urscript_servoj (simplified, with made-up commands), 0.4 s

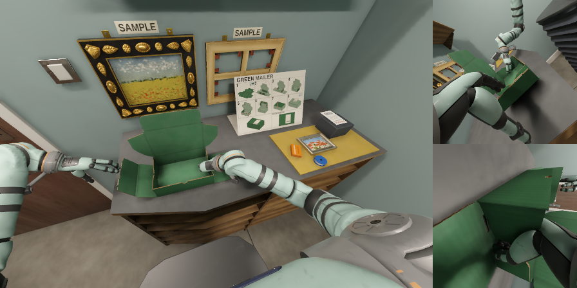R joints 23 35 -36 114 46 -64 -29, 468 -108 17, 66 -15 -73, 12 99 -9, 0, tips 10 30 105, 18 40 103, 4 40 103. L joints 33 40 -1 82 137 -121 -29, 467 259 111, 0 -31 -95, 2 95 -31, 81, tips 13 10 103, 18 -87 105, 3 -89 105. Torso joints 296. Base. Head -18 44. Camera 105 -24 564, 64 -22 -74, -31 -95 2
right: servoj([0.3968, 0.6032, -0.6355, 1.9855, 0.7945, -1.1199, -0.5035])
right: rq_move(255)
right: set_thumb([0.010, 0.030, 0.105])
right: set_index([0.018, 0.040, 0.103])
right: set_middle([0.004, 0.040, 0.103])
left: servoj([0.5789, 0.6924, -0.0205, 1.4268, 2.3925, -2.1147, -0.5063])
left: rq_move(0)
left: set_thumb([0.013, 0.010, 0.103])
left: set_index([0.018, -0.087, 0.105])
left: set_middle([0.003, -0.089, 0.105])
set_torso([0.296])
set_base([0.000, 0.000, 0.0000])
set_head([-0.3126, 0.7635])

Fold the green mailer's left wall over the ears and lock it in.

right: servoj([0.3835, 0.5992, -0.6434, 1.9635, 0.7660, -1.0766, -0.5328])
right: set_thumb([0.016, 0.051, 0.096])
right: set_index([0.017, 0.034, 0.101])
right: set_middle([0.004, 0.038, 0.102])
left: servoj([0.5680, 0.6378, -0.0338, 1.3604, 2.3385, -2.1153, -0.5931])
left: rq_move(78)
left: set_thumb([0.013, -0.006, 0.104])
left: set_index([0.018, -0.075, 0.105])
left: set_middle([0.003, -0.075, 0.105])
set_base([0.000, 0.000, 0.0001])
